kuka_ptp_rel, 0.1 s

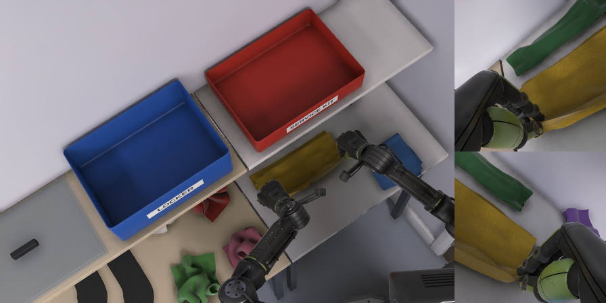R joints 20 23 -20 92 13 -64 22, 560 -236 47, 9 -1 -100, 100 -1 9, 0, tips 13 39 125, 22 50 125, 4 50 126, -12 47 122, -27 49 109. L joints 67 17 -97 81 25 -63 86, 563 19 47, 9 0 -100, -100 1 -9, 0, tips 16 -41 125, 24 -52 126, 5 -51 125, -13 -46 122, -28 -49 109. Torso joints 471. Base. Camera 50 321 1932, 36 -13 -92, -55 -83 -10

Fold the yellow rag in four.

R: PTP_REL {A1 0.76, A2 -0.25, A3 0.04, A4 -0.15, A5 -0.62, A6 0.75, A7 0.04}
L: PTP_REL {A1 0.31, A2 -0.06, A3 0.17, A4 0.01, A5 -1.75, A6 0.01, A7 0.67}
L: GRIP(0.1)
